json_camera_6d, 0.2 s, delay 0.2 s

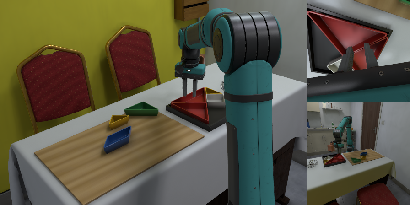R 143 -37 1317, 4 88 47, -94 -13 33, 26. Camera 672, -4 -89 -46
{"arm": {"position": [0.143, -0.037, 1.317], "rotation": [-0.351, 0.448, -0.822, -0.936, -0.134, 0.327], "gripper": 0.026}}

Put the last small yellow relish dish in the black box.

{"arm": {"position": [0.035, -0.015, 1.283], "rotation": [-0.538, 0.405, -0.739, -0.842, -0.219, 0.493], "gripper": 0.026}}
